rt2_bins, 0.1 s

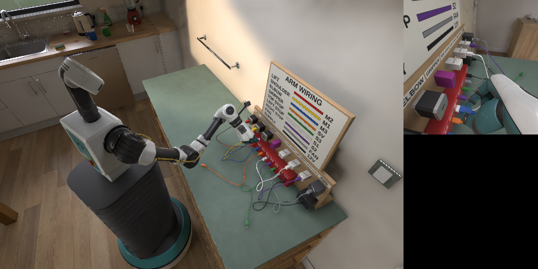R 554 -463 168, 47 -32 -83, -57 -82 0, 2, tips 16 34 124, 16 56 126, 7 45 63, -10 43 56, -22 42 51. Base. Camera -205 -767 1039, 51 47 -72, 62 -78 -6

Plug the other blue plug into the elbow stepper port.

0 129 128 128 128 128 128 255 128 128 128 128 128 128 128 128 128 128 128 128 128 128 128 128 128 128
